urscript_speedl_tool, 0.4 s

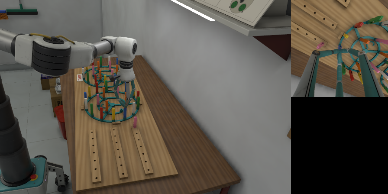R -52 665 950, 0 100 -2, -28 2 96, 0, tips 0 -6 199, 5 3 198, -6 3 198. Base. Camera 769, 4 54 84, 100 -7 0

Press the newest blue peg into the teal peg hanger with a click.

speedl(in_tool([0.001, 0.002, 0.030, 0.00, 0.00, 0.00]), a=5)
rq_move(255)
set_thumb([0.000, 0.000, 0.000])
set_index([0.000, 0.000, 0.000])
set_middle([0.002, -0.002, 0.000])
set_base([0.000, 0.000, 0.000])
